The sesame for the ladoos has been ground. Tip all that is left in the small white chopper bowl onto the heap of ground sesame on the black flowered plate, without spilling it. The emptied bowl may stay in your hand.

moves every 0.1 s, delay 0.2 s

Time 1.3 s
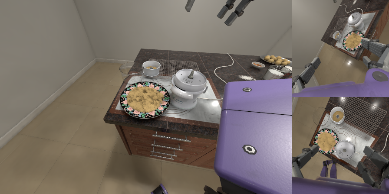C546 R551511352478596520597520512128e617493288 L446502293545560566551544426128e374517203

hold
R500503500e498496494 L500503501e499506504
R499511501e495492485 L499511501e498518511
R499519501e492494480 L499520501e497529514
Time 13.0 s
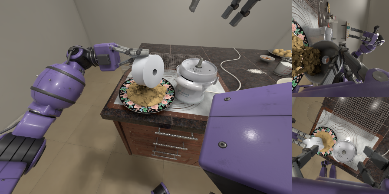C546 R553511349478596520597520512128e612478271 L500538340600491496493404527004e416572267

L489500512485498490500
L489501511485498490500e506514495
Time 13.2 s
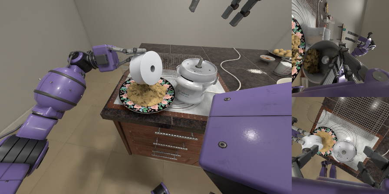C546 R553511349478596520597520512128e613478271 L497537343599483499485409538004e417574267

L489502510485498490500
L489502510485498490500
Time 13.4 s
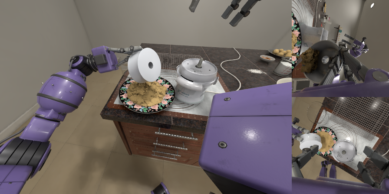C546 R553511349478596520597520512128e613478271 L494537346597476502478415548004e418576266

L489502508485498490500
L490503506486498491500
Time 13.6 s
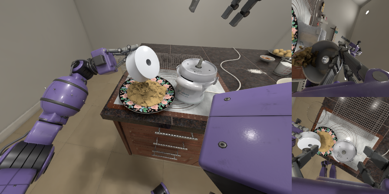C546 R553511349478596519597520512128e612478271 L492538348595469507471423557004e419579264

L493502504490499493500
L496501502494499496500
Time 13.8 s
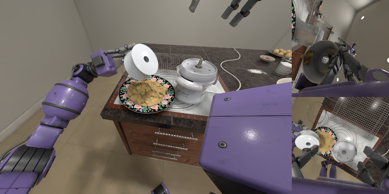C546 R553511349478596519597520512128e613478271 L490539350592463512465432565004e419582263

L498500500497499498500
hold
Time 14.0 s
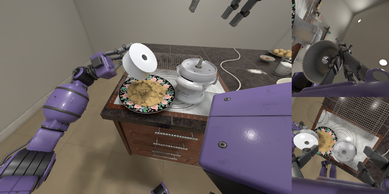C546 R553511349478596519597520512128e613478271 L488539351590460515461438569004e419584261

hold
hold
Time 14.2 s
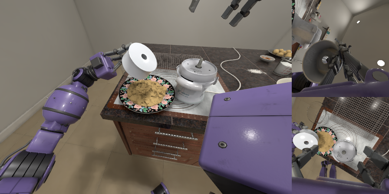C546 R553511349478596519597520512128e612478271 L488539351590459517460440569004e419585260

hold
hold
